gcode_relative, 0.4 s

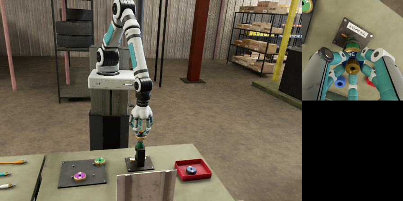R 472 202 198, 0 0 -100, 28 96 0, 33, tips 0 -25 147, 24 -8 147, 14 19 147, -14 21 147, -23 -7 146. Base. Camera 1567 128 786, -93 10 -35, 8 99 6

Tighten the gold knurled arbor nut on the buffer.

G91 G1 X0.5 Y0.6 Z0.1 A0.3 B-0.3 C0.4 S29.3
M100 (thumb) 0.0 4.1 0.0
M100 (index) -3.1 1.6 0.0
M100 (middle) -2.3 -1.7 0.1
M100 (ring) 1.0 -2.8 0.1
M100 (little) 2.2 -0.3 0.0
